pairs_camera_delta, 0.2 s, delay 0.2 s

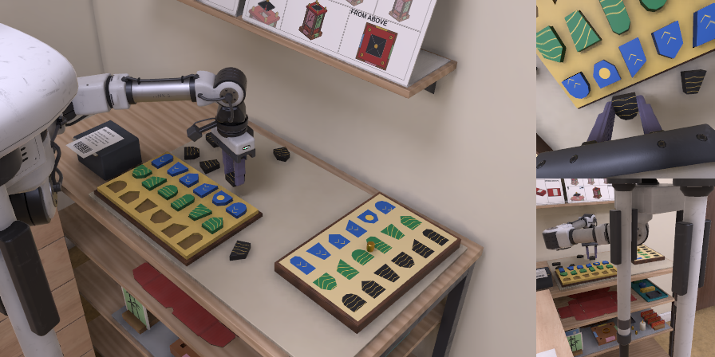R -76 -9 1416, 0 79 61, -56 -50 66, 35. Base. Camera 1722, 1 -79 -61

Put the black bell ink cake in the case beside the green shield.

position x=-116 y=-2 z=+0 rotation rx=-0.1 ry=-4.5 rz=-2.5 grip=-6 | base forward=+0 left=+0 turn_left=+0.0
